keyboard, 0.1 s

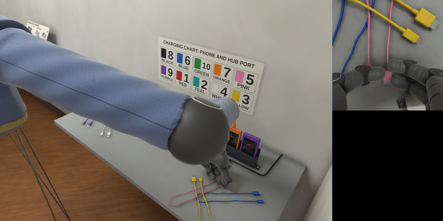R 224 803 711, 13 99 -1, -47 7 88, 5, tips 0 -16 159, 15 8 161, -15 15 160. Base. Camera 1661, 0 54 84, 100 -1 0

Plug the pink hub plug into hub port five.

> r8 x5
